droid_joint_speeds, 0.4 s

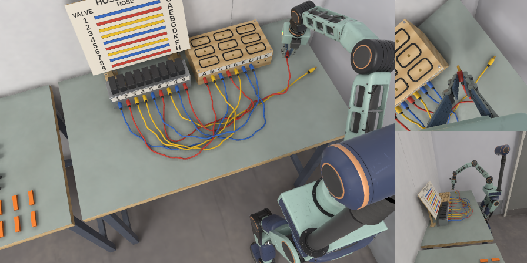R joints 28 41 27 82 -27 52 31, 641 -124 133, 18 -8 -98, -41 -91 0, 14. Torso joints 381. Base. Camera -152 506 1295, 44 -12 -89, -33 -95 -3

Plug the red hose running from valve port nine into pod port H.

[-0.14, 0.12, 0.17, 0.26, -0.23, -0.30, -0.33, 1.00, -0.001, 0.000, 0.000, 0.000]
